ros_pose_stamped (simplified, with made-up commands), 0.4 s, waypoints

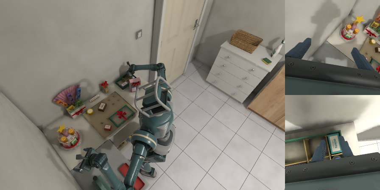R 512 -604 72, 40 -35 -85, -43 -89 17, 37. L 354 481 435, 74 3 -67, 5 -100 0, 110. Base. Camera -77 654 1494, 19 -57 -80, -94 -34 2
right_pose: {position: {x: 0.5120, y: -0.6043, z: 0.0723}, orientation: {x: 0.942, y: -0.192, z: 0.238, w: 0.138}}
right_gripper: {position: 0.0370}
left_pose: {position: {x: 0.3543, y: 0.4810, z: 0.4347}, orientation: {x: -0.914, y: -0.023, z: -0.404, w: 0.009}}
left_gripper: {position: 0.1100}
base: {forward: 0.0000, left: 0.0000, turn_left: 0.000}

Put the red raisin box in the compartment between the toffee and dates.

right_pose: {position: {x: 0.5311, y: -0.5004, z: 0.1530}, orientation: {x: 0.944, y: -0.185, z: 0.238, w: 0.135}}
right_gripper: {position: 0.0570}
left_pose: {position: {x: 0.3542, y: 0.4811, z: 0.4346}, orientation: {x: -0.914, y: -0.023, z: -0.404, w: 0.009}}
base: {forward: -0.0001, left: -0.0002, turn_left: 0.000}
